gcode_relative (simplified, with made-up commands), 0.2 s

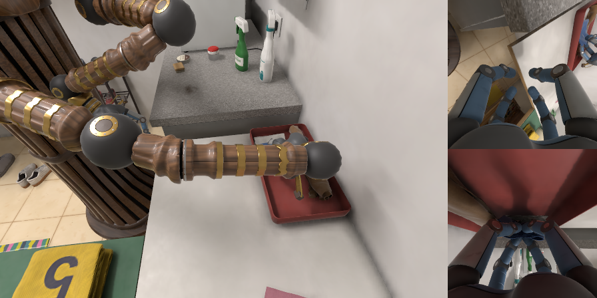R 835 54 874, -28 64 -72, -85 18 49, 9, tips 0 -15 177, 13 -1 176, -3 14 176, -14 2 176. L 337 -49 883, 67 6 -74, 47 74 48, 45, tips 0 33 179, 33 0 179, 0 -32 179, -32 0 179. Base. Camera 834 -444 1419, -26 62 -74, 94 33 -5

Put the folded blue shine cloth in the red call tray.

T1 G91 G1 X1.6 Y-3.3 Z-5.9 A-0.6 B-0.3 C-0.3 S0.0
T2 G91 G1 X0.0 Y0.0 Z0.0 A0.0 B0.0 C0.0 S45.9
